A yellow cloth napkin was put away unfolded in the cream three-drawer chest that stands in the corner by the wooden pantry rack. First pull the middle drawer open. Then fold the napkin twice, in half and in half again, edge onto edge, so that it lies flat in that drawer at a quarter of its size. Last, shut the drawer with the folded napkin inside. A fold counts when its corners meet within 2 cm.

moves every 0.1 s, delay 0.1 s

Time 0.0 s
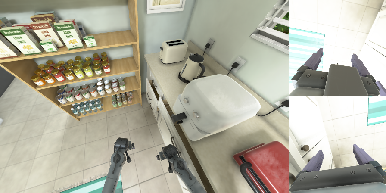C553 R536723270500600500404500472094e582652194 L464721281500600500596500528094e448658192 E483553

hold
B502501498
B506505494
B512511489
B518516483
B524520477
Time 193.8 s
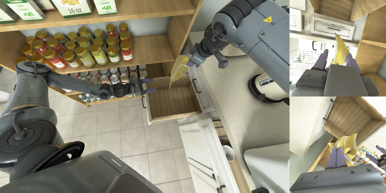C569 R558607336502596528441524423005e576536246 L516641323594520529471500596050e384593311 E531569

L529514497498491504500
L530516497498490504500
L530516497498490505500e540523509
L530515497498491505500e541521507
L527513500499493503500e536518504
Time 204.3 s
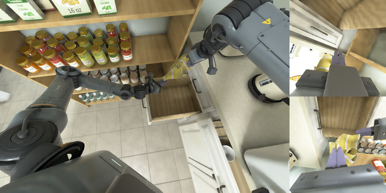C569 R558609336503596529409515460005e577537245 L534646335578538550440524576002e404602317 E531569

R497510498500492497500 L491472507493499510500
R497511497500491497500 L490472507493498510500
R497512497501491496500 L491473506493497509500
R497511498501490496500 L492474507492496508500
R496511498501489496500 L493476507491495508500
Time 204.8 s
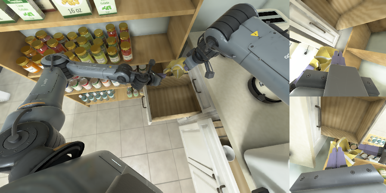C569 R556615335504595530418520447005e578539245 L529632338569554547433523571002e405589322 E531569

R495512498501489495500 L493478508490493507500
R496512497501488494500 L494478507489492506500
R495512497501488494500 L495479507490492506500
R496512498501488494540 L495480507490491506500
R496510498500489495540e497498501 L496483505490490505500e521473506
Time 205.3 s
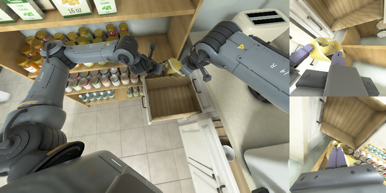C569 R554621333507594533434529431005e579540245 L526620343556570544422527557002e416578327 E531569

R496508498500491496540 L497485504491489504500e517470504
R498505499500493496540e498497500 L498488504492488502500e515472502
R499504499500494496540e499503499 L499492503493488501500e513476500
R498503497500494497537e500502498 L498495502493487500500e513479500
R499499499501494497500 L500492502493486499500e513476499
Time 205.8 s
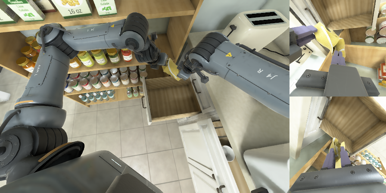C569 R552625332509594534448534421035e578538245 L524613345543579543411530534002e424563328 E531569

R500501499500495497500 L501494503493486499500e514480499
R498502497500494497500 L500495502494486499500e513480498
R496503496500492495500 L500496502494484498500e512476496
R495504493500490494500 L500496501493483496500e510476495
R492504491501486492500 L500495501493481494500e508477495
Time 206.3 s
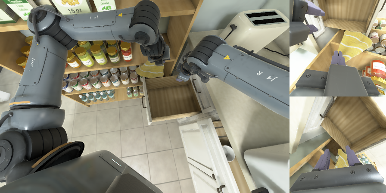C569 R550626330512592536465538415050e577537245 L524609346533584544407537499002e430550326 E531569

R490505489501483489500 L501496501493479492500e508478494
R488507486500481488500 L501498501493477491500e507480494
R486507485500480487500 L501497501493476490500e508480493
R487506486501479487500 L502497501493476490500e507480493
R487507486501479487500 L501497500493476490500e509480492
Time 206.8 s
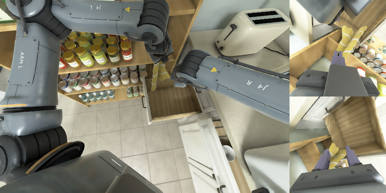C569 R544629323518588543507543410050e574532244 L525608347528585545425549456002e434539323 E531569

R487508487501480487500 L501498500494476490500e509479491
R486510487501480486500 L501498501494476489500
R486511487501480486500 L500499500494475488500e506492496
R486513488501480486500 L500499500494475488500e506490494
R486515488502481485500 L501499500495476488500
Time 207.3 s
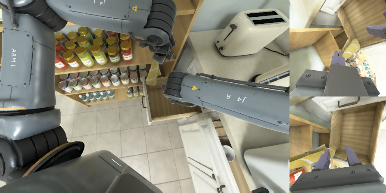C569 R536635316522582553552536423050e567530247 L525607347524585548465553423002e438532319 E531569

R486515488502481485500 L500500500495476488500e506496497
R486515488502481485500 L500500500495475488500e507491495
R487515489502481485500e489514512 L500499500496476488500
R487515490502482487500e502525512 L500500500496477488500e505498498
R488514491503484489500e507528510 L500501500496479489500e505493495
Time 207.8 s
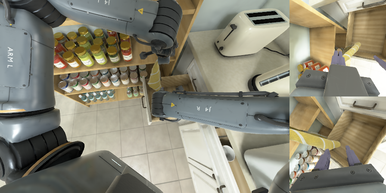C569 R529643310523574564582521446050e559536253 L525607347521584550511549414002e441530318 E531569

R491513491504486490500e505527509 L500500500496480490500
R491513492504488491500e503525508 L500499499497481490500
R491513493504488492500e504523506 L500500500497482490500
R491512493504488493500e505524505 L500500500497483491500
R493511493503490493500e507523503 L500500500498485492500e505496497
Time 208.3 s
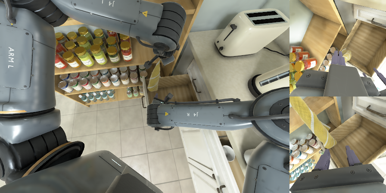C569 R524650306518565574595508470050e562549257 L525607347518583552550538422002e443529317 E531569

R495510494503492494500e507521502 L500500500498487493500e505491494
R496506496502494496500e506515501 L500500500498490495500
R497504498501496498500e506510500 L500500500499494497500
R499502499501498499500e504507500
hold
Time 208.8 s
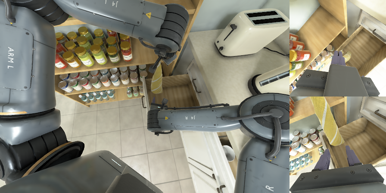C569 R521654303514561578598501482050e565557257 L525607347517583553567530432002e445527316 E531569

hold
hold
hold
hold
L500500500500499500500
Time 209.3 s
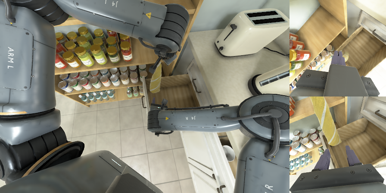C569 R521654303514560579598500483050e565557257 L525607347517583553567530432002e445527316 E531569

hold
R500500500
hold
hold
hold
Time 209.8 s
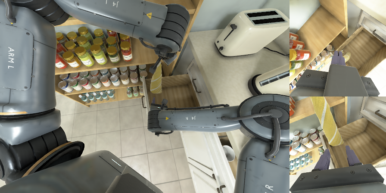C569 R521654303514560579598501483050e565557257 L525607347516583553567530433002e445527315 E531569

hold
hold
hold
hold
hold
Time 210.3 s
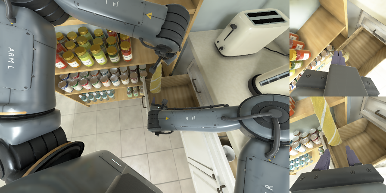C569 R521654303514560579598501483050e565557257 L525607347516583553567530433002e445527315 E531569

hold
hold
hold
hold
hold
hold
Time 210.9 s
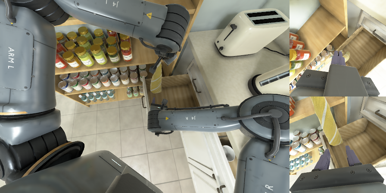C569 R521654303514560579598501483050e565557257 L525607347516583553567530433002e445527315 E531569

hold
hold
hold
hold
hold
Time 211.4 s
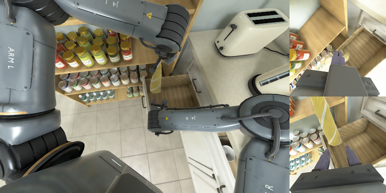C569 R521654303514560579598501483050e565557257 L525607347516583553567530433002e445527315 E531569

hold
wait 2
L500500500500503501500
L501500501501506503500
L501499501502511506500
L501499500503516509500e501495497
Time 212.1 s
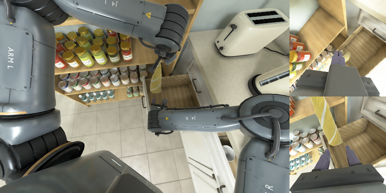C569 R521654303514560579598501483050e565557257 L525607347517583553562533428002e445527315 E531569

L502500500504521512500
L502501500505525515500
L502500500505527517500e502493495
L503499500505528517500
L503500501505529517500
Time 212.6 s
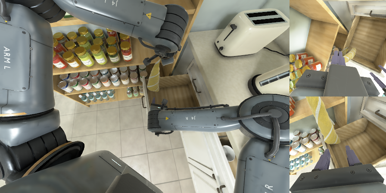C569 R521654303514560579598501483050e565557257 L527607347518583552514550415002e445523313 E531569

L502500501505529517500
L502500500505529517500e502492494
L502500500506529517500
L502500500506529516500
L501499500505528516500
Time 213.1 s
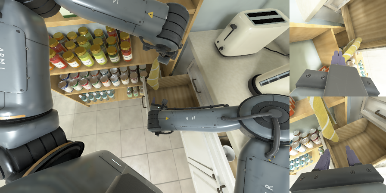C569 R521654303514560579598501483050e565557257 L528607347520584550446552434002e446520311 E531569

L501500500505528516500e503492494
L501500500506528516500
L501500501506528516500
L501500500505528516500e500502501
L501500500505528516500
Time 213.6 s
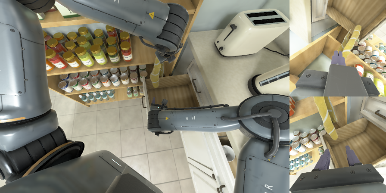C569 R521654303514560579598501483050e565557257 L528607347520585548410536473002e447518309 E531569

L501500501506528515500
L502500500506528515500e500500500
L501500500506527515500e500504503
L501500500505526514500
L501500500505526514500
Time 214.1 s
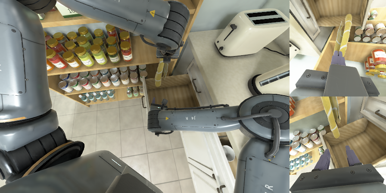C569 R521654303514560579598501483050e565557257 L529607347520586547404508526002e447518309 E531569

L501500500506526514500e500501501
L502500500506527514500
L501500501505526514500
L501499501505524513500e501500500
L501500500505521511500e499505504
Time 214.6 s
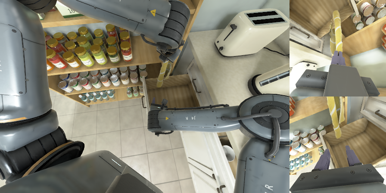C569 R521654303514560579598501483050e565557257 L530607348520587546430480568002e448518308 E531569

L501500500504517509500
L500500500502511506500
L500499500501507503500
L500500500501504502500
hold
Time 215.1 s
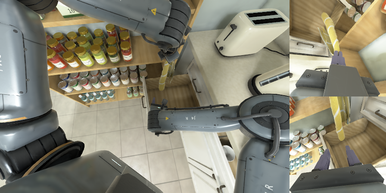C569 R521654303514560579598501483050e565557257 L530607347520587545451469582002e448518309 E531569

R500500500
hold
hold
hold
hold
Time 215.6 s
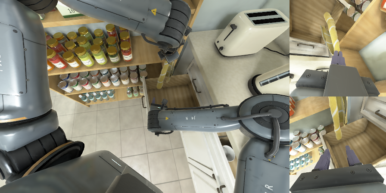C569 R521654303514560579598501483050e565557257 L530607347520587546452468582002e448518309 E531569

hold
hold
hold
hold
hold
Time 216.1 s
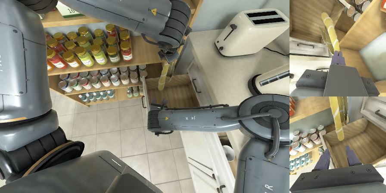C569 R521654303514560579598501483050e565557257 L530607347520587546452468582002e448518309 E531569

hold
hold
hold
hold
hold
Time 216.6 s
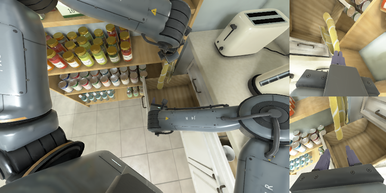C569 R521654303514560579598501483050e565557257 L530607347520587546452468582002e448518309 E531569

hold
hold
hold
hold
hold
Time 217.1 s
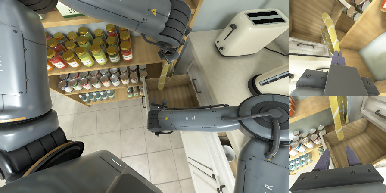C569 R521654303514560579598501483050e565557257 L530607347520587546452468582002e448518309 E531569

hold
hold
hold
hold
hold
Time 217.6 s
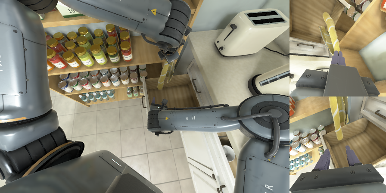C569 R521654303514560579598501483050e565557257 L530607347520587546452468582002e448518309 E531569

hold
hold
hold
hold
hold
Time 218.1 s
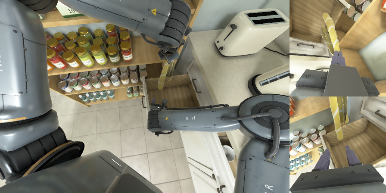C569 R521654303514560579598501483050e565557257 L530607347520587546452468582002e448518309 E531569

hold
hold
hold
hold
R501500501500500500478
R502500503501500500500 L499500500500499499500
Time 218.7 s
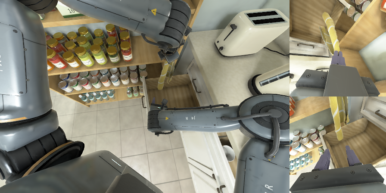C569 R521654303514560579598501483050e565557257 L530607347520587546452468582002e448518309 E531569

R503500505502501499500 L498500500500498499500
R504501507503501499500 L497500500499498499500
R506501510504501499500 L496500500499497498500
R508501512504501499500 L496500499499496498500
R508501513505501499500 L495500499499496498500
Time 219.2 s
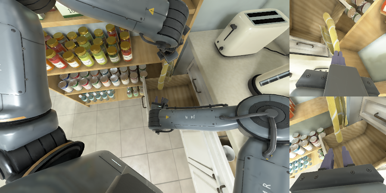C569 R524654307516556581598500481028e565558257 L529607347521587546447471579002e446518309 E531569

R509500514505501499500e505504499 L495500499499496498500
R508501513505501499500e508507498 L494500499499495498500
R509501513505502499500e503505498 L495500499499495498500
R508501514505502499500 L495500499499496498500
R508501514505501499500 L495500499499496497500
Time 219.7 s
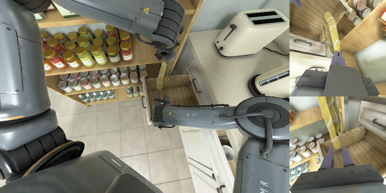C569 R529655316520547586598500478028e566560257 L525607347520587546438475575002e443518310 E531569

R508501513505501499500 L495499499499495497500
R508500512505501499500 L495500500499496498500
R506500510504501500500 L496500500499497498500
R505500508503501500500e502503500 L497500500499497499500
R504500505502501499500e504505499 L498500500500498499500
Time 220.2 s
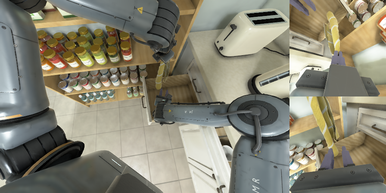C569 R533655322522539589597501476028e564560258 L523607347520587545432479570002e441519311 E531569

R503500503e504503499 L499500499500499499500
R501501501501500500500e501501499
R501501500e501501499 L500500500500499500500
hold
hold
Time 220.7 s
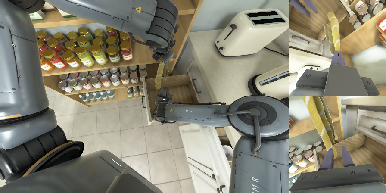C569 R534655323522538590597501476028e565561258 L523607346520587546431479569002e440519311 E531569

hold
hold
hold
hold
hold
hold
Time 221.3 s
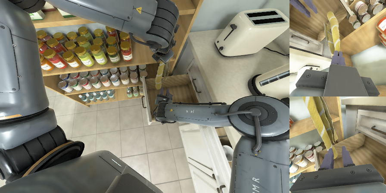C569 R534655323522538590597500476028e565561258 L523607346520587546431479569002e440519311 E531569

hold
hold
R500500504500500500494
R501501508
R503503514e495498502
R504504518e498501502
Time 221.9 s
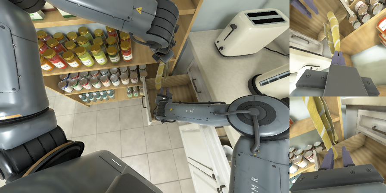C569 R534656325522538590597500476028e563561258 L523607346520587546431479569002e441519311 E531569

R505504522e499502501
R504504523e499503500
R504504522e500505500
R504505520e502508500
R503503515e504508500
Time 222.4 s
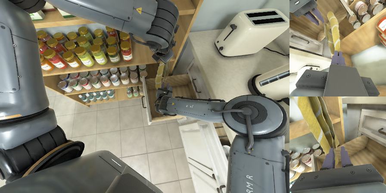C569 R537659338523538590597500475022e563564259 L523607346520587546431479569002e441519311 E531569

R502502509e503505499
R501501504e501502500
Re501501501
hold
hold
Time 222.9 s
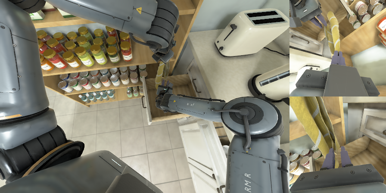C569 R537659341522538590597500476022e564565258 L523607346520587546431479569002e441519311 E531569

hold
hold
R501501502
R501503505e502505499
R500505506e503509500
R500505505500500500492e502508500
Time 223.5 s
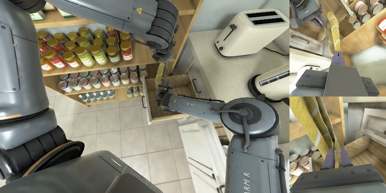C569 R537661343523538590597500476022e565567258 L523607346520587546431479569002e441519311 E531569

R500504505e502507498
R501503506500500500478e503507499
Re504506499
R500501500
Re505503498
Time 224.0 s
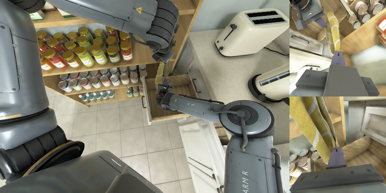C569 R538662344523538590597500476001e566570258 L523607346520587546431479569002e440519311 E531569

hold
hold
Re503502499
hold
R500501500
